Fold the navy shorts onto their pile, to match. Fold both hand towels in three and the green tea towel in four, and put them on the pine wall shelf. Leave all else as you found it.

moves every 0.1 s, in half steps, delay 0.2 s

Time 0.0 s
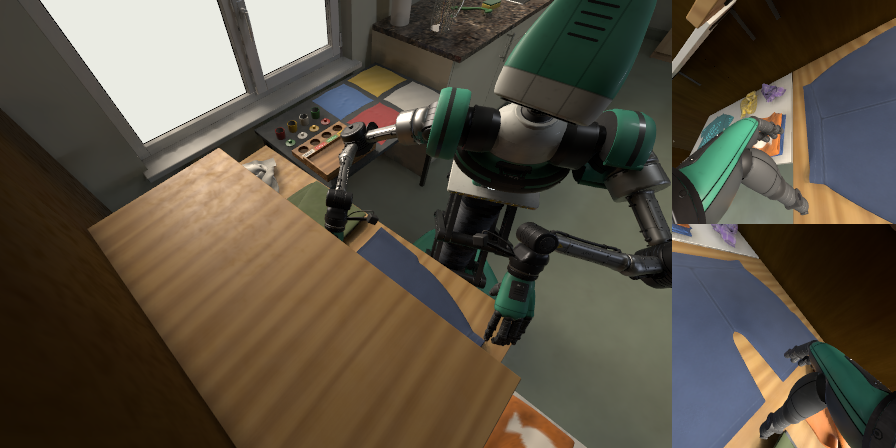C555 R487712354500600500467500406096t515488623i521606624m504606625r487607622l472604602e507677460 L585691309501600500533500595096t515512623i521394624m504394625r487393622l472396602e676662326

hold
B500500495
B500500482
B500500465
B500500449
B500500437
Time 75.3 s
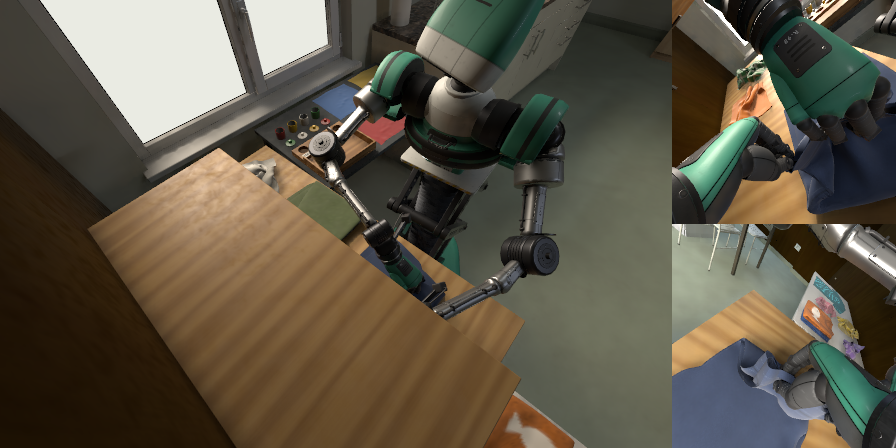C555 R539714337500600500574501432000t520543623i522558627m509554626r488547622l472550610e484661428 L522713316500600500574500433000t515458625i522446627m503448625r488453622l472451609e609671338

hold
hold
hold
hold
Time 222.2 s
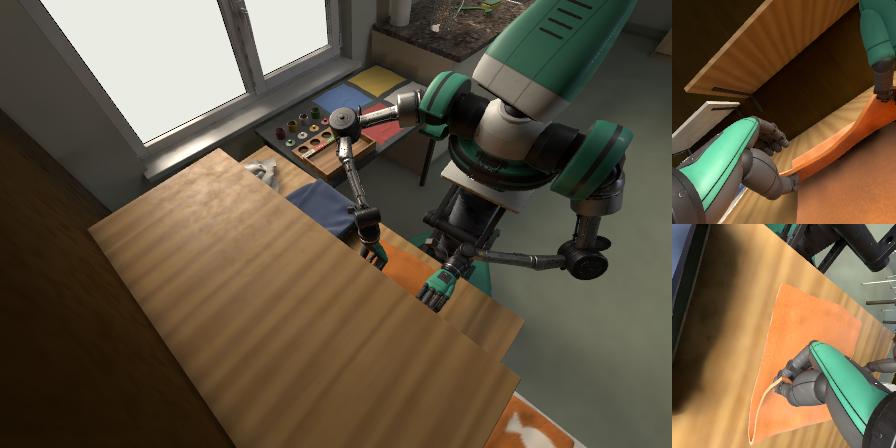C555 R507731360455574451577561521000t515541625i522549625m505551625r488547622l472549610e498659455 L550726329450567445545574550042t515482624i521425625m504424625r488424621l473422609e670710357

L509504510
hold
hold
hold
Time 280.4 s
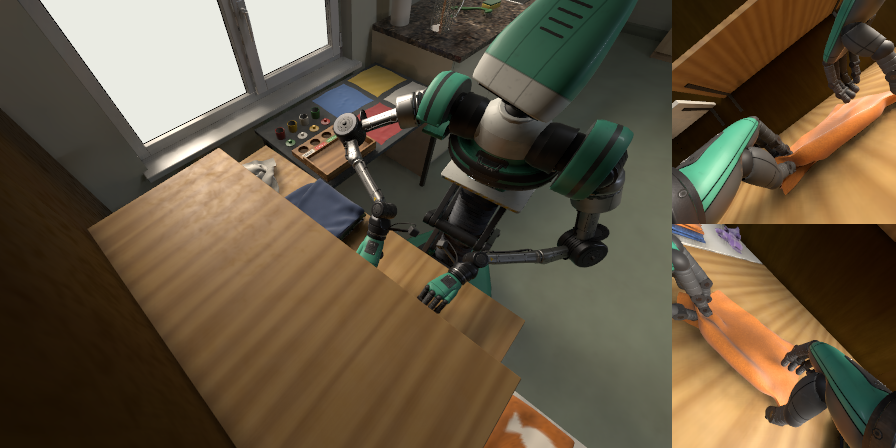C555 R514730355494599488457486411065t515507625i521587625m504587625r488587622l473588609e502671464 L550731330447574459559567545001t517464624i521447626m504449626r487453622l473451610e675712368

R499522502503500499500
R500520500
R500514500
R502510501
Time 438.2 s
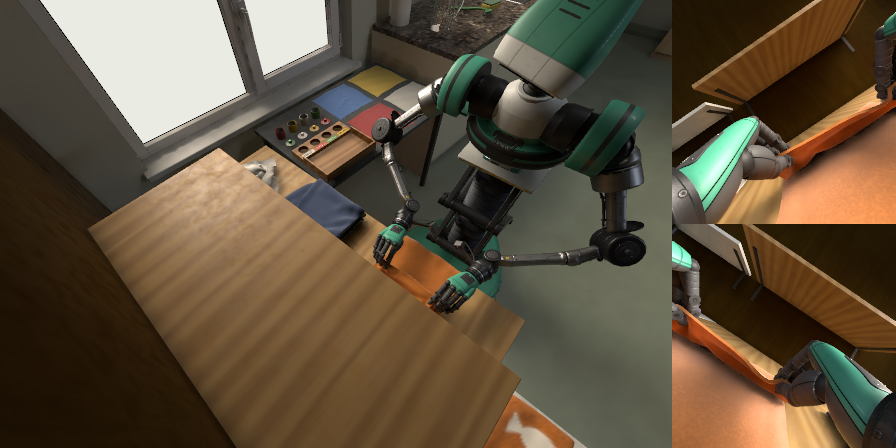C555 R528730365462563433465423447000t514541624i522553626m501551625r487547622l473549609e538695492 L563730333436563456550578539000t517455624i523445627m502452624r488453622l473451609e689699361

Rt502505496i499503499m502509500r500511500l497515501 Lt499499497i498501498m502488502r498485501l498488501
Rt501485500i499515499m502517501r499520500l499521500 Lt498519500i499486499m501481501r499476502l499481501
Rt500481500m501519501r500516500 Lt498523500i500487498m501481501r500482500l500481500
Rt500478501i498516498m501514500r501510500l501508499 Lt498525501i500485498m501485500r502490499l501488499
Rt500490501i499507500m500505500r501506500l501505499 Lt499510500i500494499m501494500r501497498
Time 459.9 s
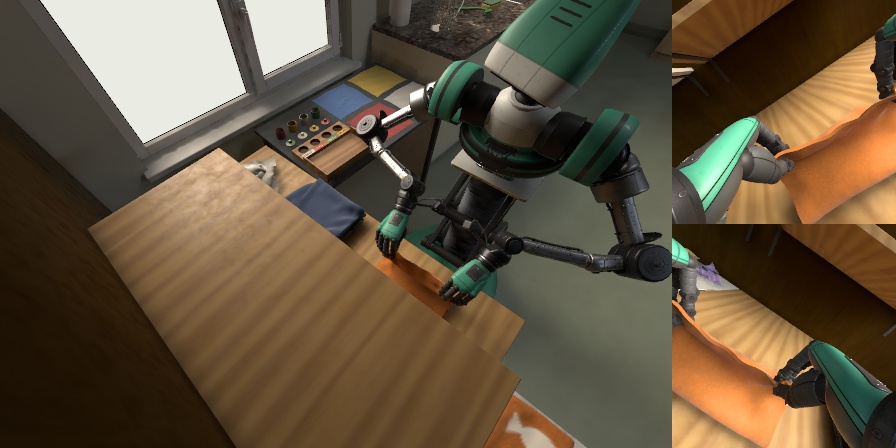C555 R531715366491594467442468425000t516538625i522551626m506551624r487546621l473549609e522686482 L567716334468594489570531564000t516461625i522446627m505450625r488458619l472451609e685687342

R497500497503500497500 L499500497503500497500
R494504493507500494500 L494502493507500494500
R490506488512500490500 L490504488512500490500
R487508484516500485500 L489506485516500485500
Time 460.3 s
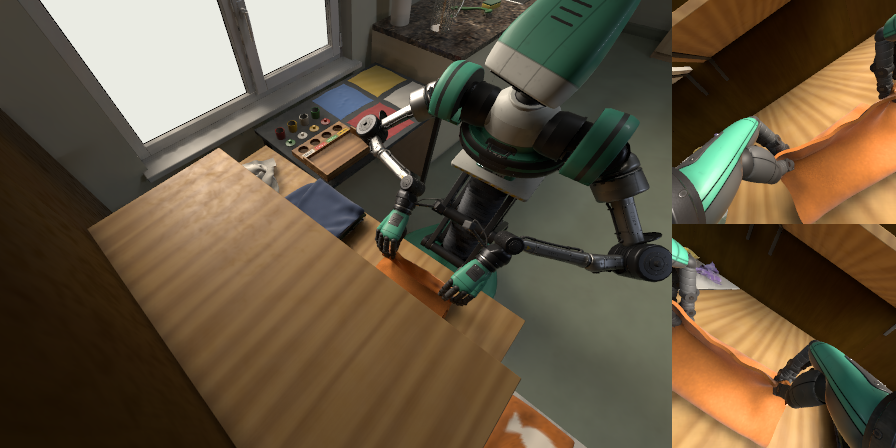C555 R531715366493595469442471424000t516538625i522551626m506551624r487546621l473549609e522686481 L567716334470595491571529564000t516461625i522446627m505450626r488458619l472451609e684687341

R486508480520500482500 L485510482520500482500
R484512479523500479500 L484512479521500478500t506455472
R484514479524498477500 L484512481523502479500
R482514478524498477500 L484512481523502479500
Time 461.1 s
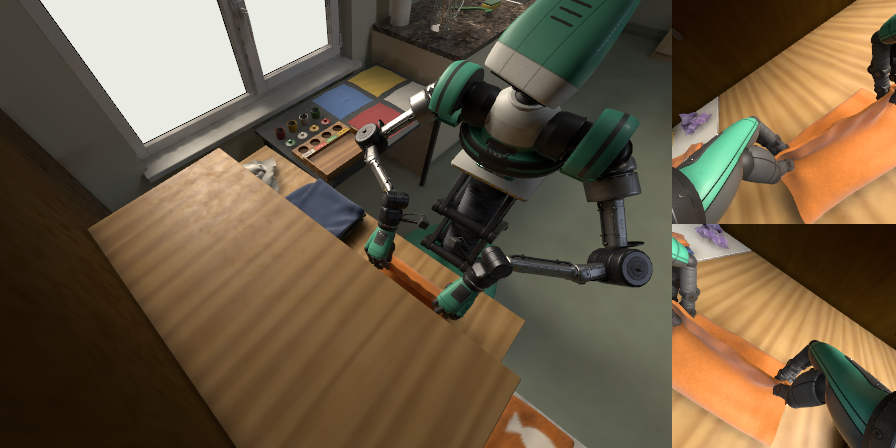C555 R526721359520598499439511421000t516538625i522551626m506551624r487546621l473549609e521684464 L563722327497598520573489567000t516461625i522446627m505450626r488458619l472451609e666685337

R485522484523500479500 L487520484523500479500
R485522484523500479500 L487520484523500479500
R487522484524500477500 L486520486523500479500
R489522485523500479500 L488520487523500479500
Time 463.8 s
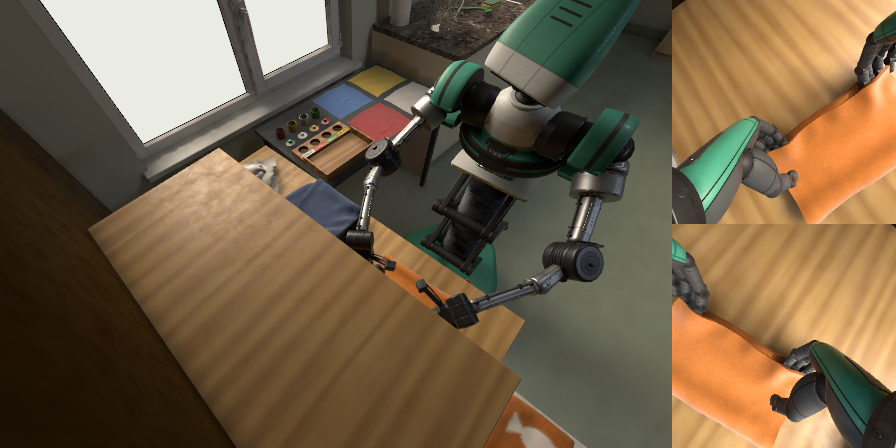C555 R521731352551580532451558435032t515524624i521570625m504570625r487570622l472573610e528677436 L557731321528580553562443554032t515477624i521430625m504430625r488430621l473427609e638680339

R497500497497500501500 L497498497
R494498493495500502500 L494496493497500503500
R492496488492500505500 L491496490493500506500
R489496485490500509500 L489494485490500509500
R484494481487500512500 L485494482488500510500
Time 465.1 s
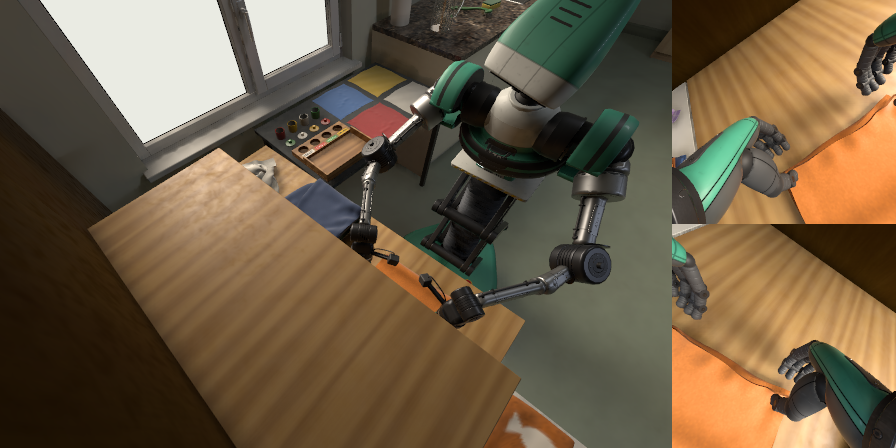C555 R513726344532594511442529424031t515524624i521570625m504570625r487570622l472573610e525678442 L550725313509594533571471564031t515477624i521430625m504430625r488430621l473427609e644680337

R506468507482500515500 L504468506483500517500
R505470508484500513500 L504468506486500514500
R507470509487500512500 L504470506487500512500
R506476507490500509500 L504476506490500509500
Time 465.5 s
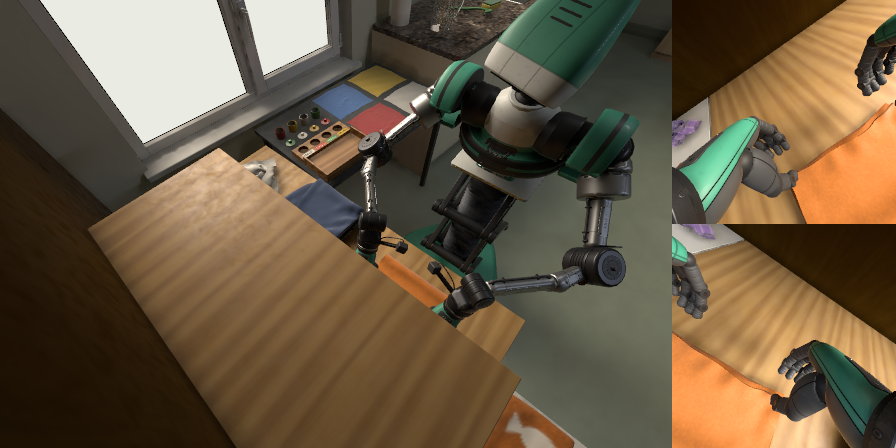C555 R514720344522598499439513422031t515524624i521570625m504570625r487570622l472573610e522679450 L550719313499598522574486566031t515477624i521430625m504430625r488430621l473427609e651681336

R507482505493500506500 L502482505493500506500
R503490503497500503500 L501490503497500503500
hold
hold
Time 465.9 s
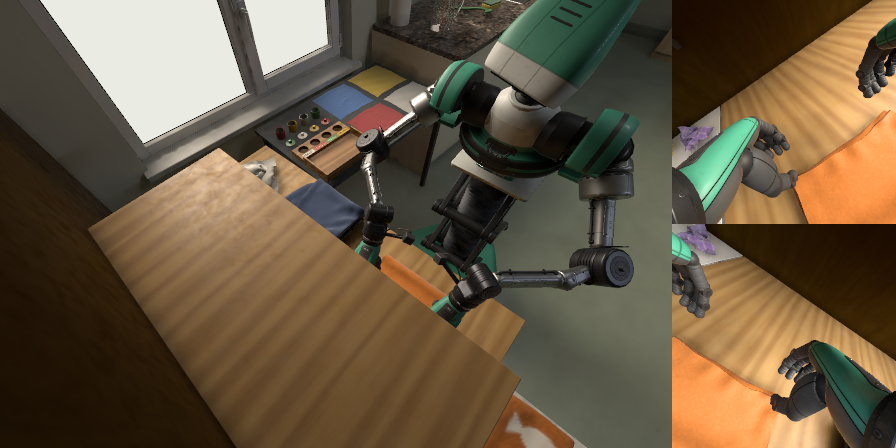C555 R514716345516598494439505421031t515524624i521570625m504570625r487570622l472573610e521679453 L550716314494598516574494567031t515477624i521430625m504430625r488430621l473427609e655681335

hold
B496500500
B483500500
L503498503 B467500500
B456500500
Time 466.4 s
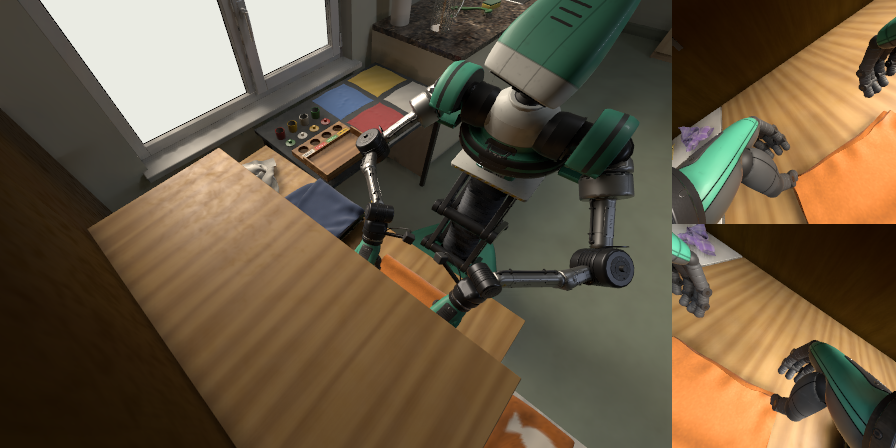C555 R515717346517598494439506421031t515524624i521570625m504570625r487570622l472573610e523679455 L551716314494598516574494567031t515477624i521430625m504430625r488430621l473427609e656681337

B453500501
B460500501
B475500500
hold
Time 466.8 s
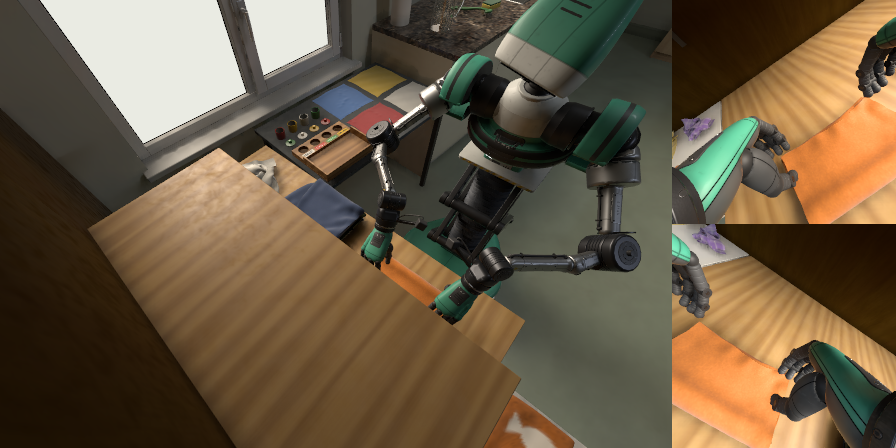C555 R528715359516598494439505421031t515524624i521570625m504570625r487570622l472573610e535679468 L564715328493599516574494567031t515477624i521430625m504430625r488430621l473427609e669681350

hold
hold
hold
hold
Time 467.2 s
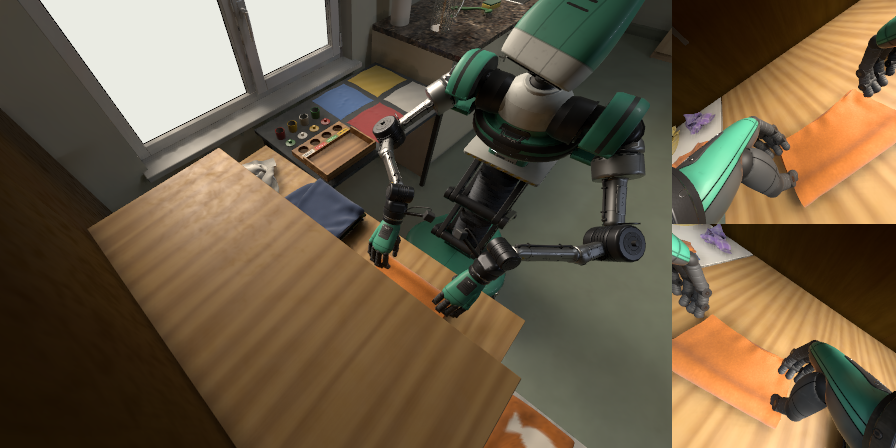C555 R529717361517598494439506421031t515524624i521570625m504570625r487570622l472573610e536680469 L565716330494598516574494567031t515477624i521430625m504430625r488430621l473427609e670681351

hold
hold
hold
hold
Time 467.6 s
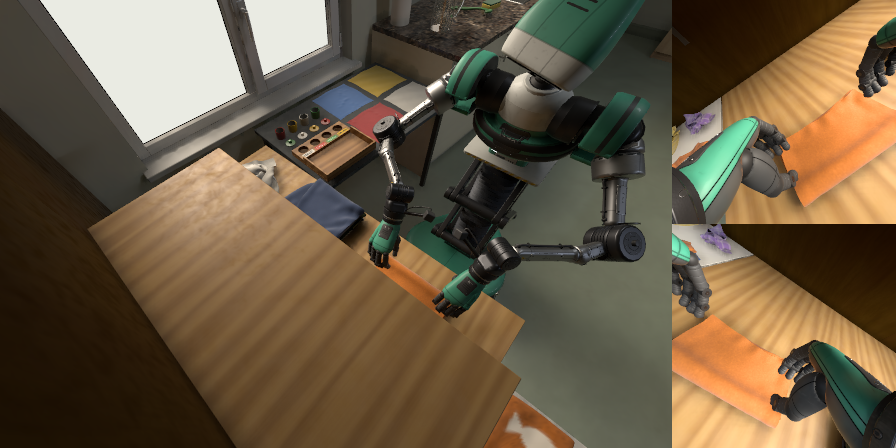C555 R530716362516598494439505421031t515524624i521570625m504570625r487570622l472573610e536679470 L566716331494599516574494567031t515477624i521430625m504430625r488430621l473427609e670681352

hold
R506500507t500497500i500503500m500504500r500503500l500503500 L504500506499500502500t500503500i500497500m500497500r500496500l500497500
R509504510497500501500t500491500i500509500m500509500r500509500l500509500 L508504512497500503500t500509500i500491500m500491500r500491500l500491500
R513508516494500504500t500487500i500512500m500513500r500513500l501510500 L513510518496500505500t500512500i500487500m500488500r500487500l500488500
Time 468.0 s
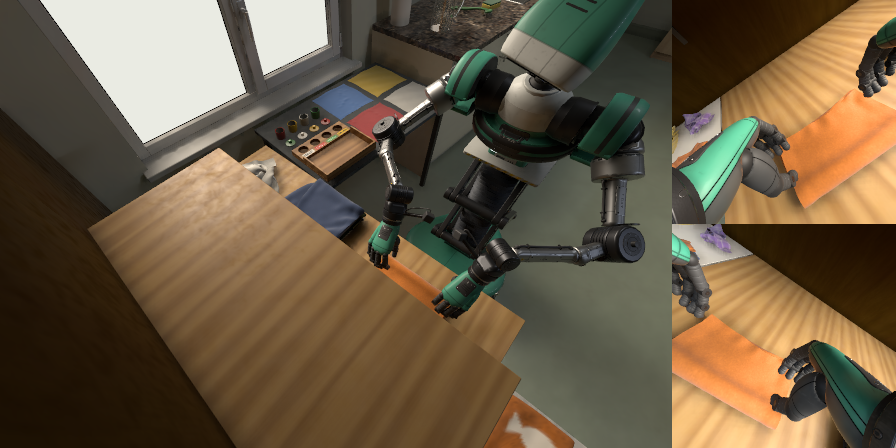C555 R530716362517598494439506421032t515524624i521570625m504570625r487570622l472573610e536680470 L566716330494598516574494567032t515477624i521430625m504430625r488430621l473427609e670681352

R518512520493500506500r500510500 L517512523496500505500t500510500i500490500m500490500
R521516525493500506500i500505500m500505500l500505499 L520516527493500506500
R523520524493498506500 L519520529493502508500
R520522520492498505500 L518524526492502510500
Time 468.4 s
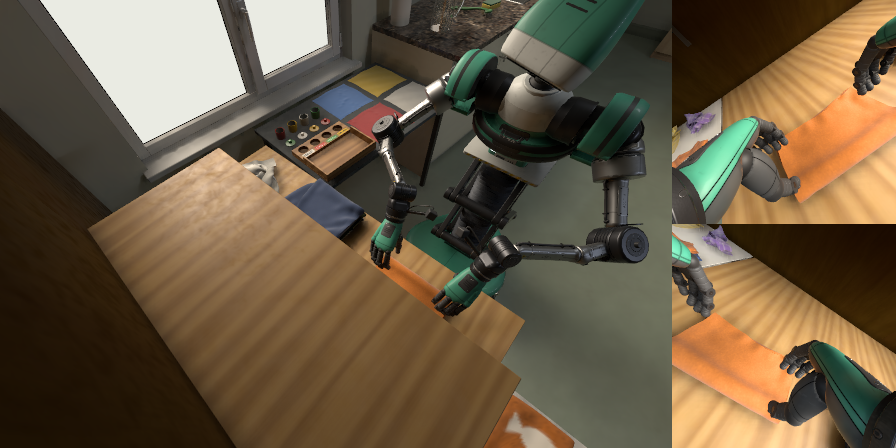C555 R533718365514599491439501421056t515512624i521582625m504582625r487583622l473583610e536682475 L568718334490599513574498567055t515488624i521418625m504418625r487417621l473415609e676684353

R517524517491498507500l500501500 L516526521493502508500
R512528513491500507500 L511526515493500508500
R509528510492500505500 L507528509493500508500
R504530506 L502530505
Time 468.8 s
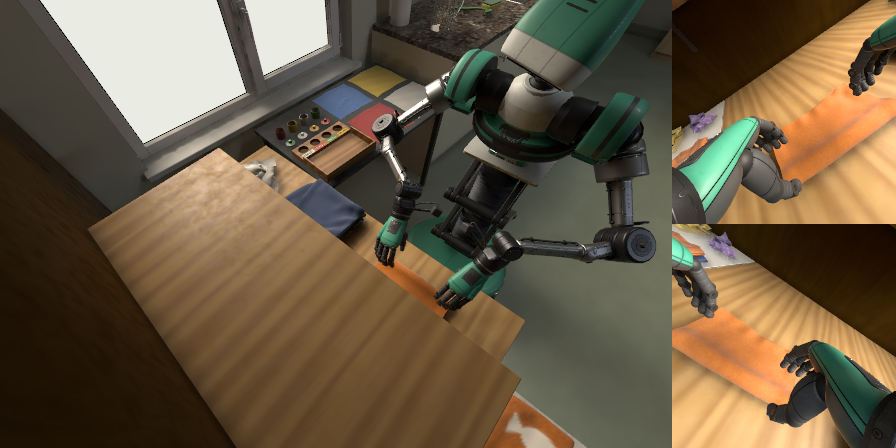C555 R536723368509598485440493420057t515511624i521583625m504583625r487583622l472586609e537685482 L571723339485599508575506566057t515489624i521417625m504417625r487416621l473415609e683687355

R501530503 L501532503
R500530500 L500530500
R500528500499500502500 L500528500
R500522500 L500522500
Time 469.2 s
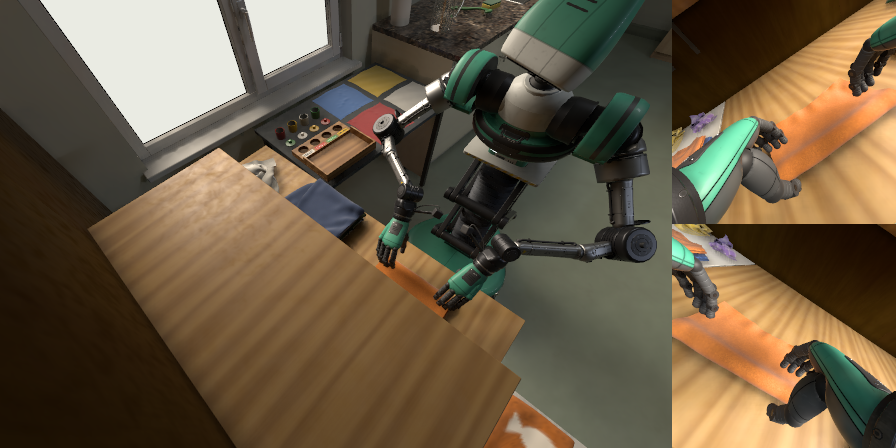C555 R537729369507598482440490420058t515510624i521583625m504583625r487583622l472586609e538688484 L572729340482598505575510566057t515489624i521417625m504417625r487416621l473415609e684689356

R500516500 L502516501
L500506500
L500502500
hold
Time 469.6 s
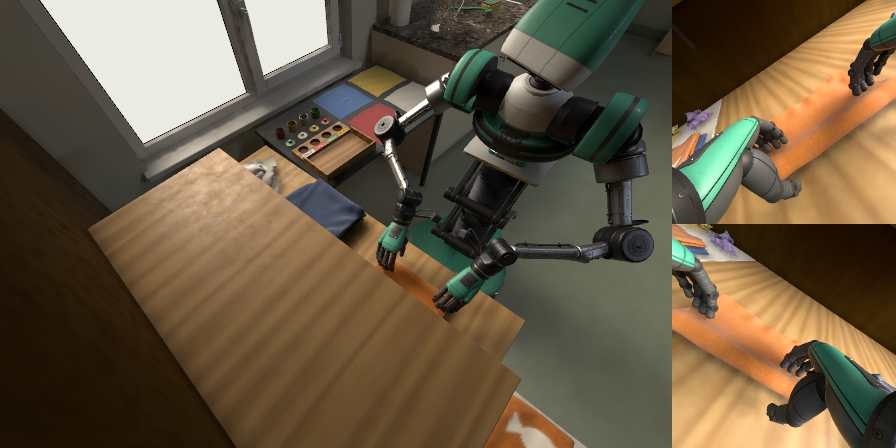C555 R537733369507598482440489420058t515510624i521583625m504583625r487583622l472586609e539689484 L572733340482598505575510566057t515489624i521417625m504417625r487416621l473415609e684690357

hold
R502500501 L500500500
R500502500 L500502500
hold
R500502500 L500502500
L500502500
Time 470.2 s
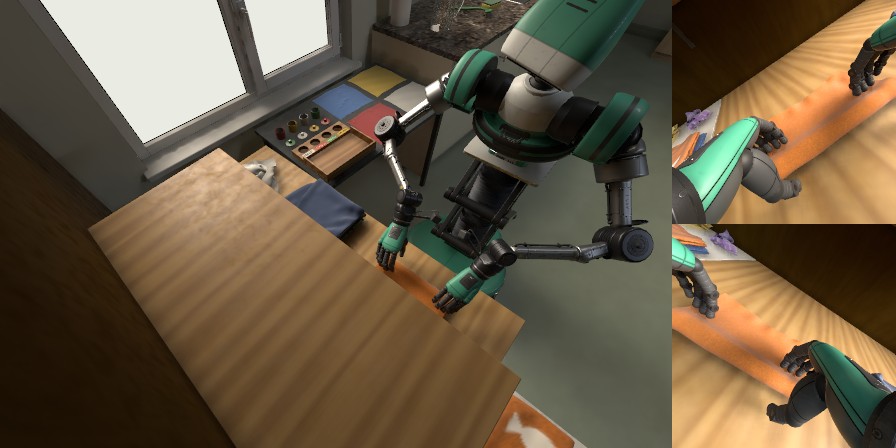C555 R537733369506598482440489421058t515510624i521583625m504583625r487583622l472586609e539689484 L572734340482598505575510566057t515489624i521417625m504417625r487416621l473415609e684690357

R500502500 L502504501
R500502500
R500504500 L500502500
R506502507 L504502506
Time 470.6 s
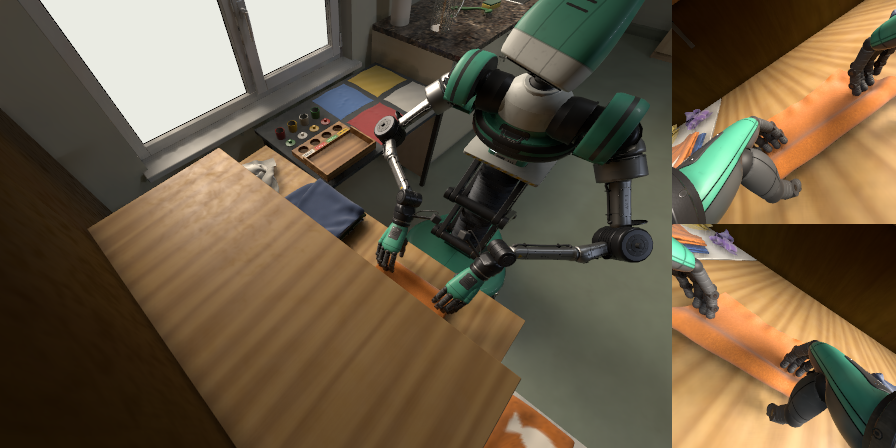C555 R537734369507598482440489421058t515510624i521583625m504583625r487583622l472586609e539689484 L572734340482598505575510566057t515489624i521417625m504417625r487416621l473415609e684691358

R515502516 L512504513
R521502523 L520504520
R524502526 L522502525
R524500526 L522502525
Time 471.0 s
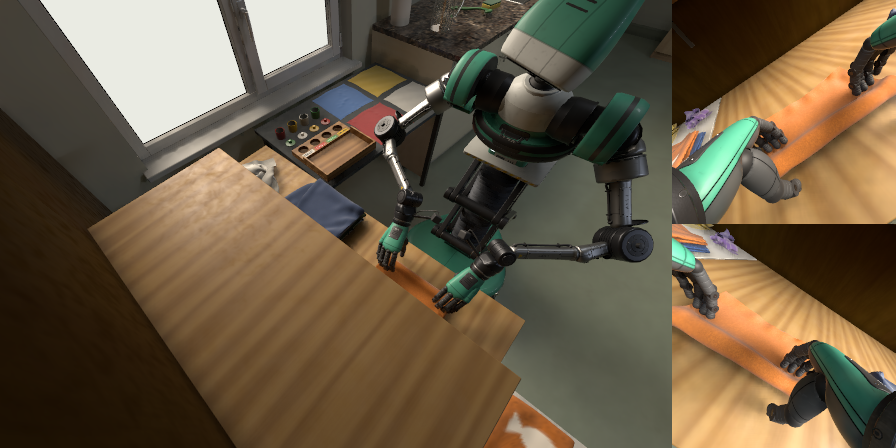C555 R539734371506598481440489421058t515510624i521583625m504583625r487584622l472586609e540690486 L573735341482598505575510566057t515489624i521417625m504417625r487416621l473415609e687691358

R524500526 L523504524
R524502526 L523504524
R522502525 L522504525
R522502525 L522504525m500501500r500501501
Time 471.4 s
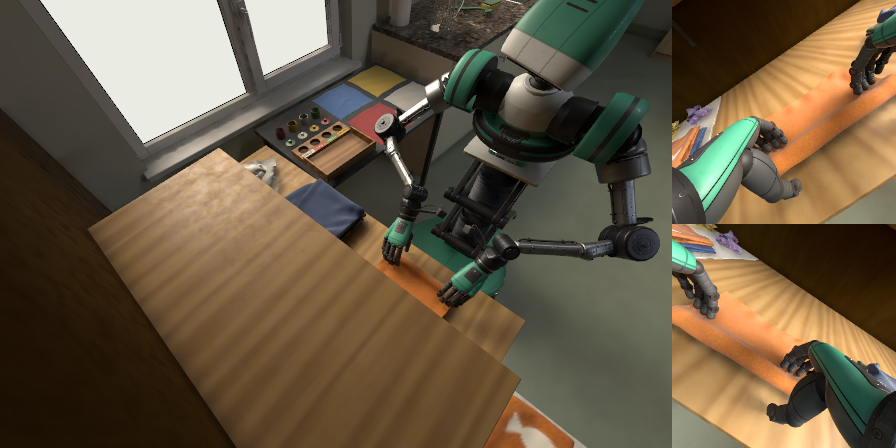C555 R543735376506598481440489421058t515510624i521583625m504583625r487584622l472586609e540691491 L578735346481598505575511566057t515489624i521417625m504416625r488416621l473415609e691691359

R524500526 L522504525
R524502526m500499500r501499499 L523502524
R525502524 L523502524m499502500r500502500
R525502524 L523502524
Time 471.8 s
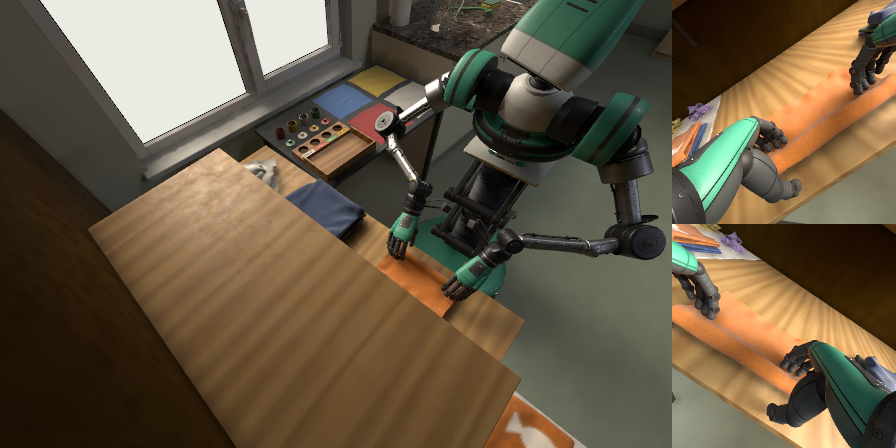C555 R548735382506598481440489421058t515510624i521583625m504583625r487584622l472586609e541691495 L583736351481598505575511566058t515489624i521417625m504416625r488416622l473415609e696691360

R524500526 L523502524
R522500525 L521502523
R524502526r499500501 L522504525
R522502525 L522502525
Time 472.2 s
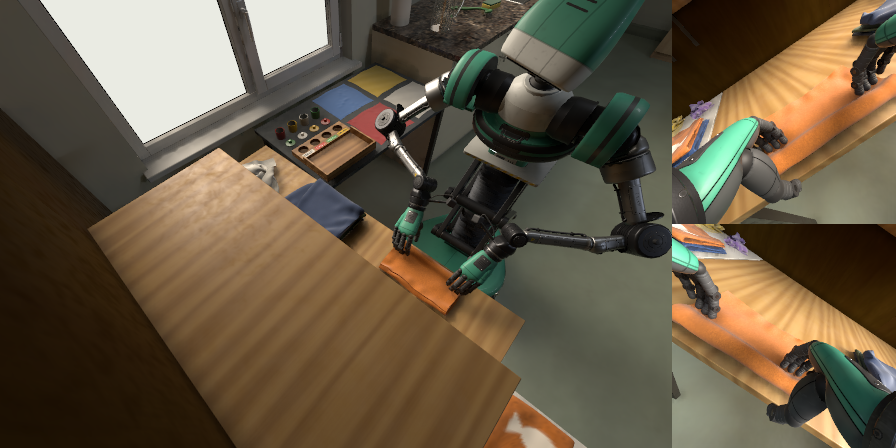C555 R554735387506598481440489421058t515510624i521583625m504583625r488583621l472586609e541691499 L588736357481598505575511566057t515489624i521417625m504417625r487416622l473415609e700691361

R524502526m500498500 L523502524
R525502524 L523502524m500501500
R525502524 L523504524
R518502520 L518504520m501502500
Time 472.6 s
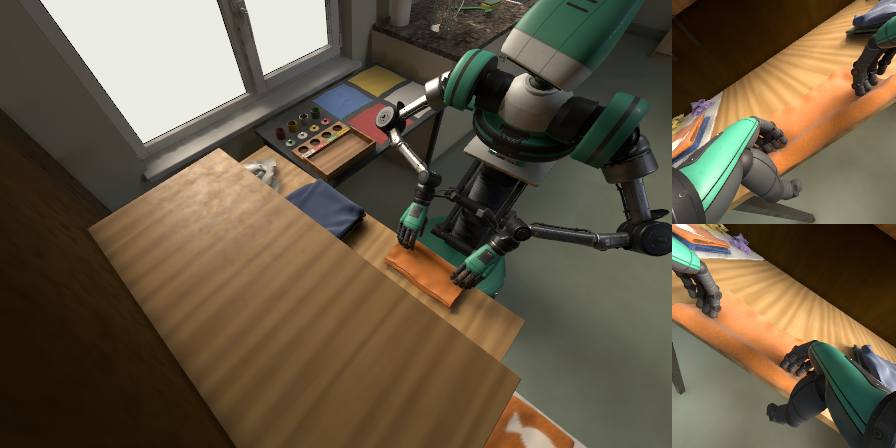C555 R558735392506598481440489421058t515510624i521583625m504583625r487584622l472586609e542691503 L591736361481598505575511566057t515489624i521417625m503417625r487416622l473415609e704690363

Rr500499500 Lr500502499
R503502503 L503502503
hold
Lm500501500r500501500
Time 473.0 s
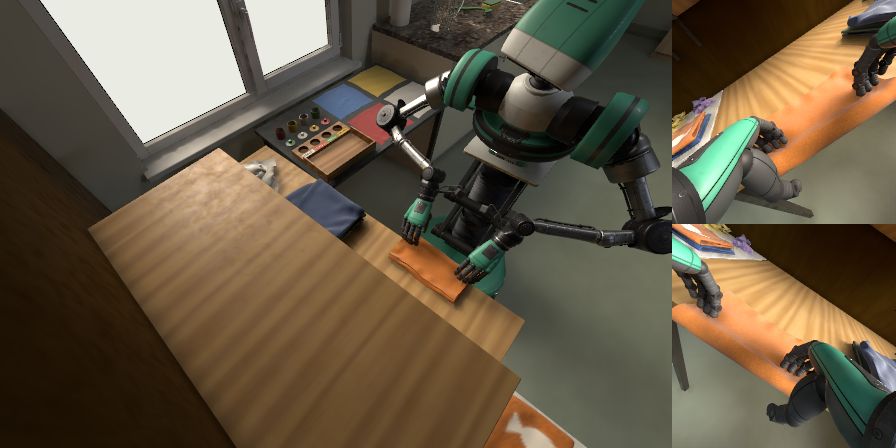C555 R561735395506598481440489421058t515510624i521583625m504583625r487584622l472586609e543691505 L594736364481598505575511566057t515489624i521417625m504417625r488417621l473415609e706690363

hold
hold
R500502500497500501500 L500504500497500503500
R500504500493500506500 L500506500493500508500
R501506503487500512500 L502508501487500512500r500500501
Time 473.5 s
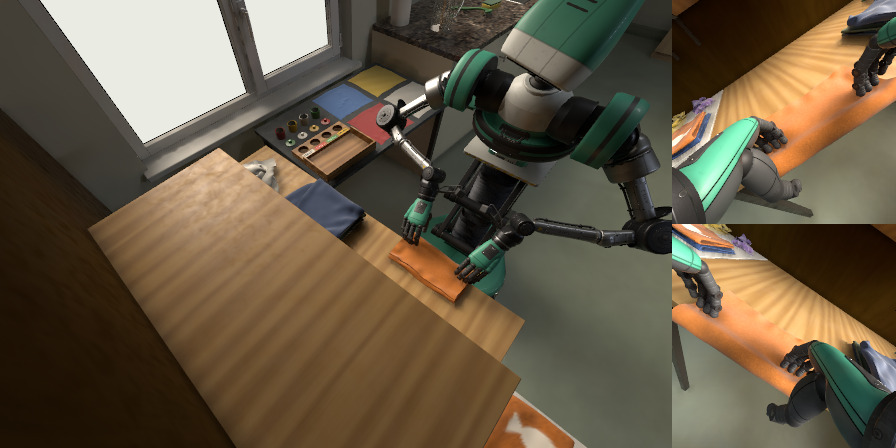C555 R561735395506598481440488421058t515510624i521583625m504583625r487583622l472586609e543691506 L594736364481598504575512565057t515489624i521417625m504418625r488417621l473415609e707690363

R501508503483500517500 L504510501484500515500
R499510502478500519500 L504512501480498520500m499499500
R499512502475502522500 L502514501476498523500r500499500
R501514503474502524500 L502514501474500524500
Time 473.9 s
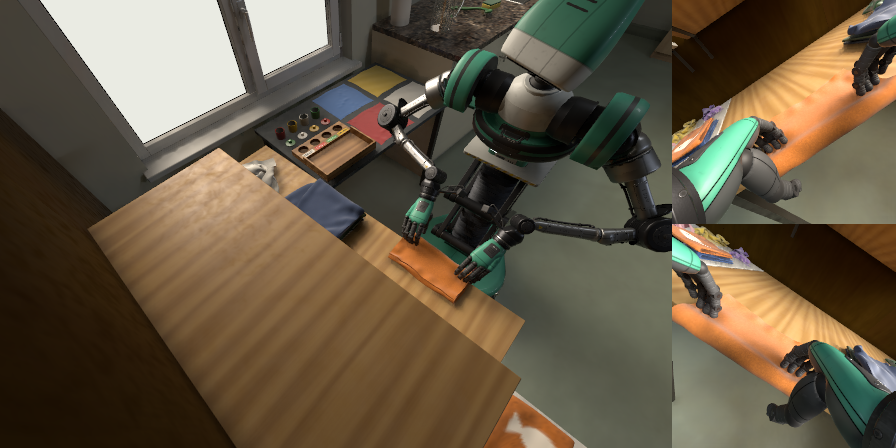C555 R561737395496595470443473423057t515510624i521583625m504582625r487583622l472586609e545693509 L595737364470595493572527563057t515489624i521417625m504418625r488417622l473415609e711691367

R501512503474500524500m499500500r500501500 L502514501474500524500m500499501
R499512502474500524500e523514519 L502514501474500524500e518520537
R497512501472502524500m499501501e524514515 L502514501474498524500e513522539
R498512499471502526500m500501501 L502516501471498526500e511524540
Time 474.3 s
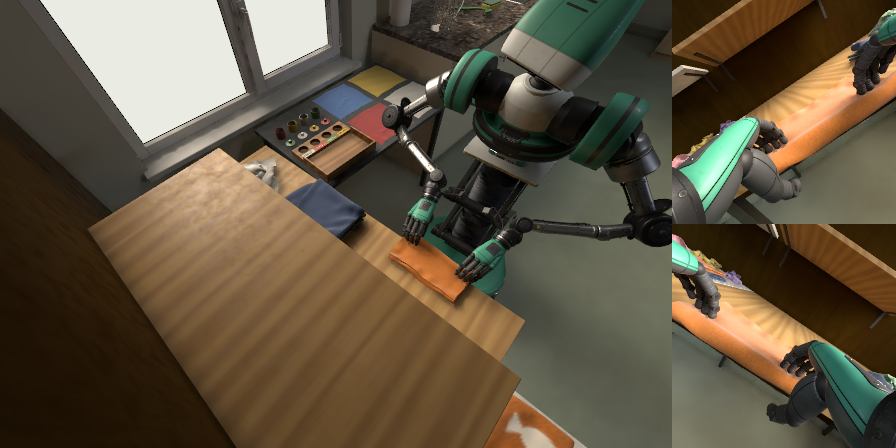C555 R561739395481586454449451429057t515510624i521583625m504582625r487583622l472586609e551696514 L594739364455586477566550556057t515489624i521417625m504417626r488416622l473415609e715694374

R498512499473500526500 L500516500471500526500e504524540
R500514500473500526500 L500516500474500524500
R498512499474500524500m500501500 L499514497474500524500
R499512497472500524500 L499514497474500524500m500500499
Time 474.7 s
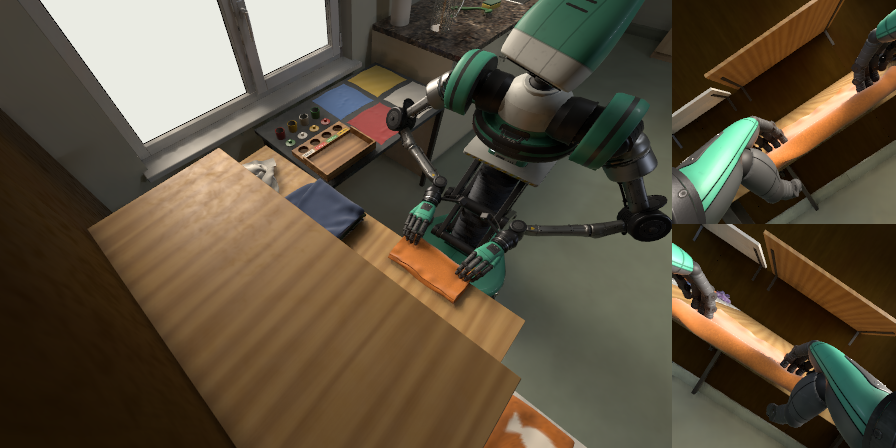C555 R560741395466572439460430441058t515510624i521583625m504583626r487584622l472586609e556699516 L594741364441571462555570545058t515489624i521417625m504417626r488416622l473415609e717699382

R497512497474500524500m500501499 L497514497474500524500
R497512497474502524500m500500499 L497512497474500524500m500501499
R497512497474502524500 L497512497474500524500
R497510497475500522500 L496510499476500523500
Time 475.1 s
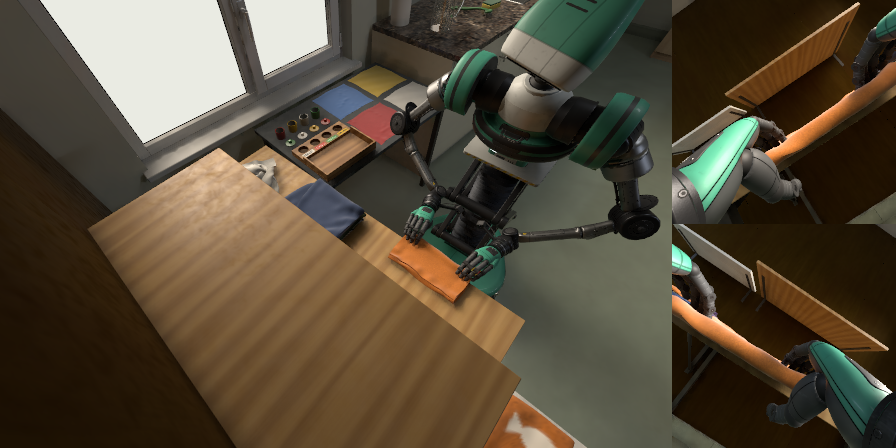C555 R559743394456552427473415455058t515510624i521583625m504584625r487584622l472586609e559703513 L593743363430552450542585530058t515489624i521417625m504416625r488416622l473415609e713703385

R499508497480500520500 L496508499480500520500
R497506497484500513500 L496506499484500513500
R498504499490500509500 L499504497488500508500
R500502500494500504500 L499502497494500504500
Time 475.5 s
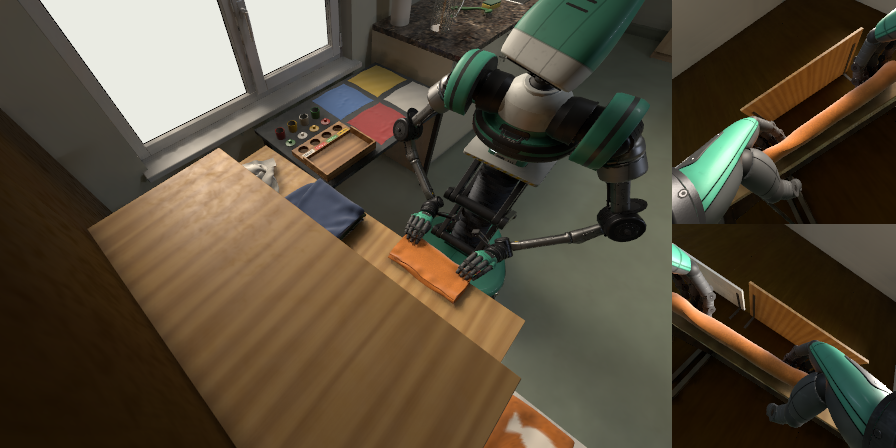C555 R559744393450534421485406469058t515510624i521583625m504583625r487584622l472586609e562707508 L593744362424534444529594517058t515489624i521417625m504417625r488416622l473415609e707706386

R500500500
hold
hold
hold
R500498500t500505500i500495500m500496500r500496500l500495500 L500498500t500495500i500505500m500504500r500504500l500505500
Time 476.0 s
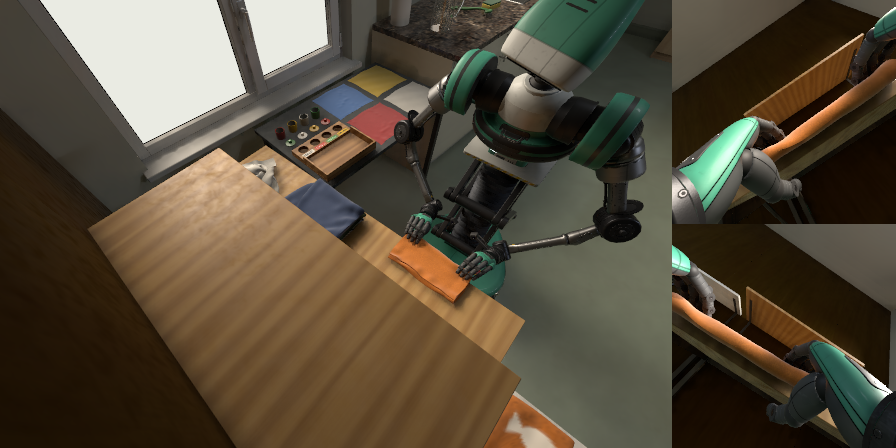C555 R559744393449531420487405471058t515510624i521583625m504583625r487584622l472586609e562707507 L592744362424531443527595515057t515489624i521417625m504417625r488416622l473415609e706707386

R500496500t500506500m500495500r500495500l500494500 L499496502r500505500l500506500
R500494500499500502500i500495500r500495500 L499494502t500495500i500505500m500505500r500505500l500506500
R500494500t500504500i500495500m500495500r500495500l500495500 L499494502t500496500i500505500m500505500r500505500l500506500
R500494500t500504500i500495500m500495500r500495500l500494500 L500494500t500496500i500505500r500505500l500506500
R500494500i500495500m500495500r500495500l500494500 L502494501t500496500i500505500m500504500r500505500l500506500
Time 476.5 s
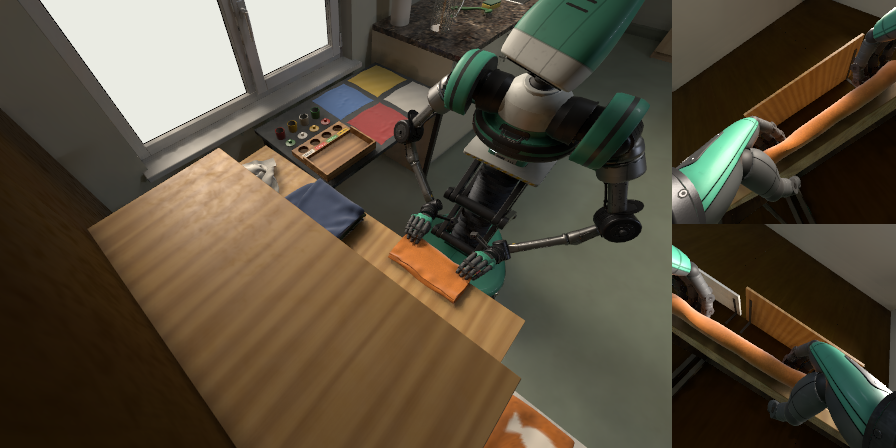C555 R559743393449531420488405472048t515516624i521578625m504579625r487579622l472580609e562707507 L592743362424531443527595515049t515485624i521421625m504421625r488421622l473421609e706707385

R500494500t500504500i500495500m500495500r500495500l500495500 L502494501t500496500i500505500m500504500r500505500l500505500
R502494501t500504500i500495500m500495500r500495500l500495500 L499494502499500502500t500496500i500505500m500504500r500505500l500505500
R502492501t500504500i500495500m500495500r500495500l500495500 L500494500t500496500i500505500m500504500r500506500l500505500
Rt500504500i500495500m500495500r500495500l500495500 L500494500t500496500i500505500m500504500r500506500l500505500
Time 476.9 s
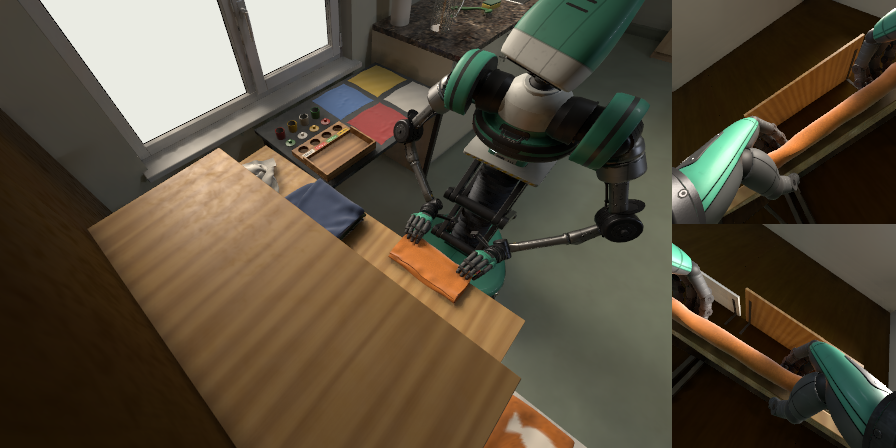C555 R559742393449531420488405472038t515520624i521572625m504573625r488573622l472573609e562707508 L592742362424531443528595515039t515480624i521426625m504426625r488427622l473428609e707706385

R500494500t500504500i500495500m500495500r500495500l500495500 L500492500t500496500i500505500m500504500r500506500l500505500
R500494500t500504500i500495500m500495500r500495500l500495500 L499494502t500496500i500505500m500504500r500506500l500505500
R500492500t500504500i500495500m500495500r500495500l500495500 L499494502t499496500i500505500m500504500r500506499l500505500
R502494501t500504500i500494500m500495500r500494500l500495500 L500494500t499496500i500506500m500504500r500506499l500505500
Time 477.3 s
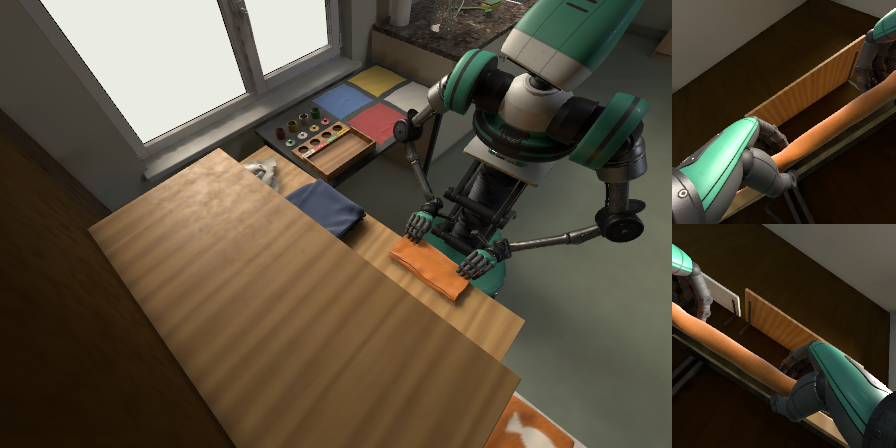C555 R559740393449530420488405472027t515524624i521566626m504567625r488567622l472567609e561706508 L592740362423530443527595514029t516476624i521432626m504431625r488433622l472435609e707706385

R502494501t500505500i500494500m500495500r500494500l500495500 L500492500t500496500i500506500m500504500r500506499l500505500
R500494500t500505500i500494500m500495500r500494500l500495500 L500494500t500495500i500506500m500504500r500505500l500505500
R500494500t500505500i500494500m500495500r500494500l501495500 L500494500t500495500i500507499m500504500r500505500l500505500
R500494500t500505500i500494500m500494500r500494500l501495500 L500494500t500495500i500507499m500504500r500505500l500505500
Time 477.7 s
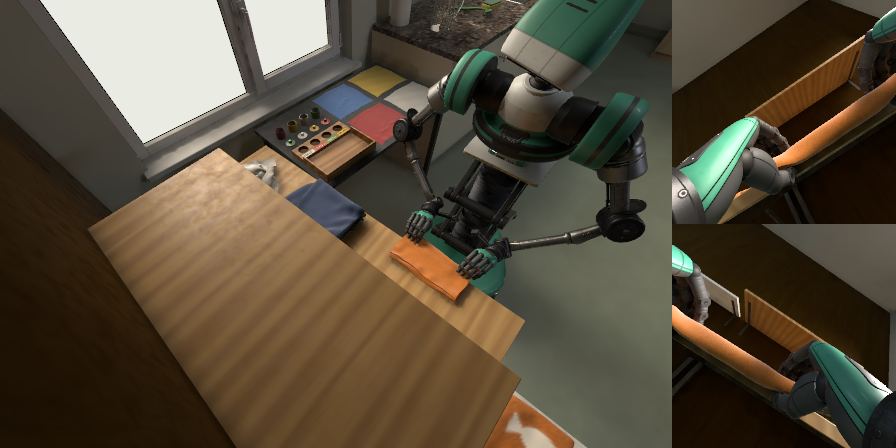C555 R559739393449531420488405472017t515529624i521560626m504561625r487560622l472560609e561706509 L592739363423530443527595514020t515471624i521438626m504435625r488439621l472441609e708706385

Rt500505500i500493500m500494500r500494499l500495500 Lt500495500i500507499m500504500r500506500l500505500
Rt500506500i500492499m500494500r500493499l500495500 Lt500495500i500506500m500505500r500506500l500505500
Rt500507500i500491498m500493499r500494499l500495500 Lt500494500i500506500m500505500r500506500l500505500
Rt500504499m500492499r500494500l500495500 Lt500493499i500508499m500505500r500507499
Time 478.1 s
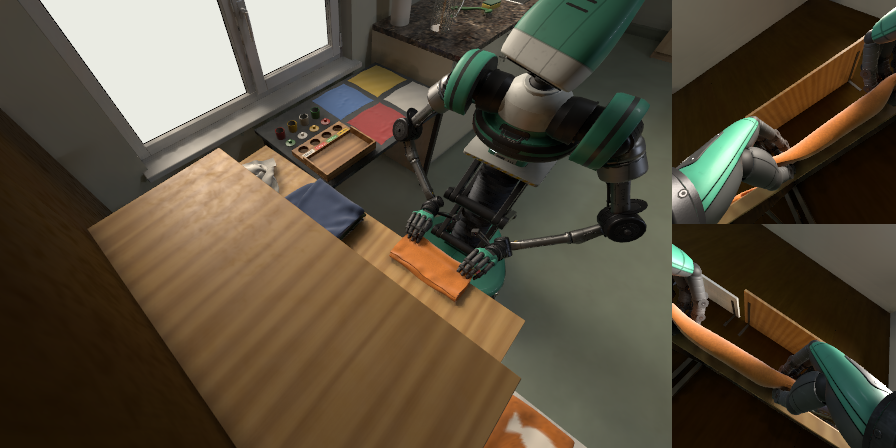C555 R559738393449531420488405472009t515532625i522555627m504556626r487553622l472554609e561706509 L592738362423530443527595514010t515467625i521443626m504440625r487444622l472447609e708706385

Rt500507498i499494498m501496498 L500500500i499506499m500505500r500507499
Rt502525492i498486495m501492496 Lt500497499i499504499m500506500
Rt504541482i496478490m502488493 Li499504498m500507499
Rt506550472i496472485m501484491 Lm500507499r501503498
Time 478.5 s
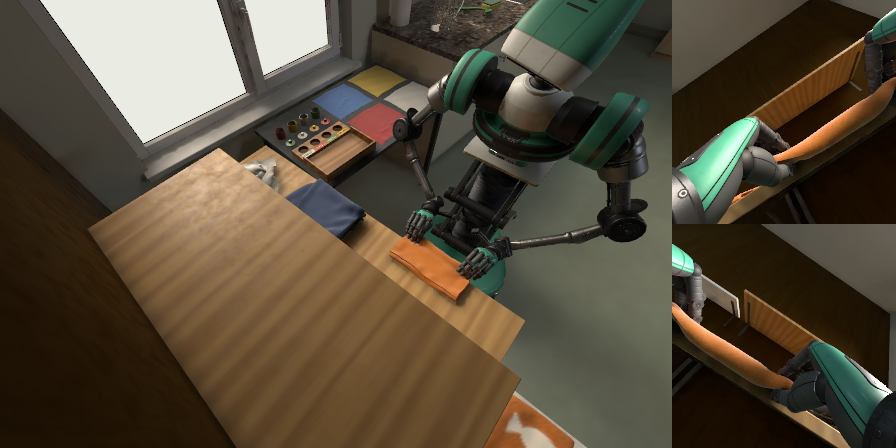C555 R559738393449530419488405472007t515531626i522552626m504553627r487549623l472549609e561706509 L592738363423530443527595514007t515466626i522444627m504444626r486449623l472451609e708705385

Ri495472485m501484491r502492496 Lt500493499i500503499r501504498
Rt506548472 Lt502476492i499514495m501506496r502505498
Lt505460482i498523490m501511494r502506497
Lt507450471i496530485m501515491r502508496
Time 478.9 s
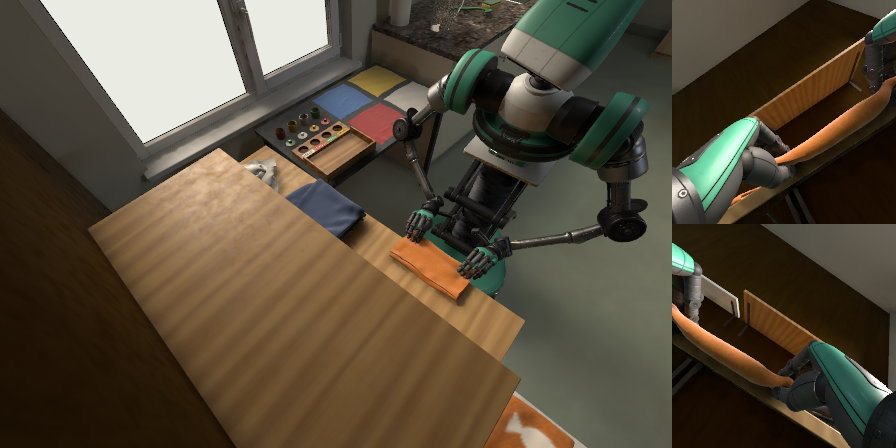C555 R559738393449530419488405472003t516535625i522551626m505553627r487549623l472548609e561706509 L592738363423530443527595514007t515469626i521446626m504447627r487450623l472451609e708705385

hold
Lr501506497
Li496529485r501506497
R500502500500500500500 L500504500
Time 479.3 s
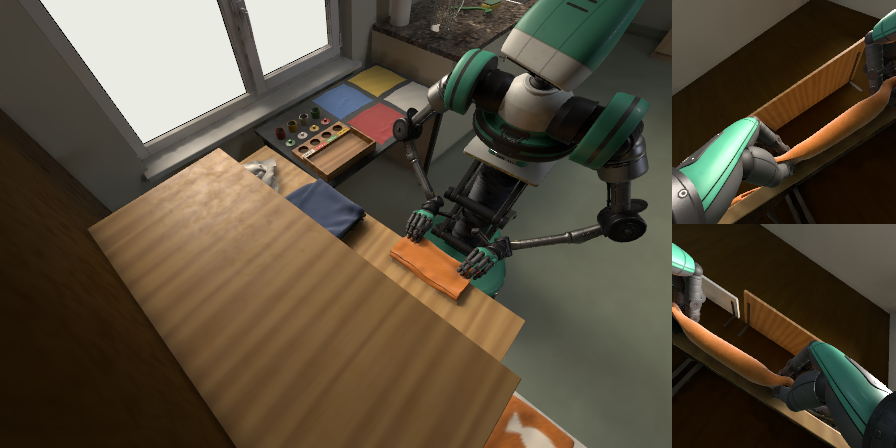C555 R559738393449530419488405472003t516535625i521551626m504553627r487548623l472548609e561706509 L592738363423529443526595514003t516465625i522447626m507447626r487452622l472451609e708705385

R500494500 L500496500
R500484500499500502500 L502488501500500500500
R502472501497500501500 L501474503497500501500
R502460501497500503500 L501462503
R502448501497500503500 L502450501497500503500
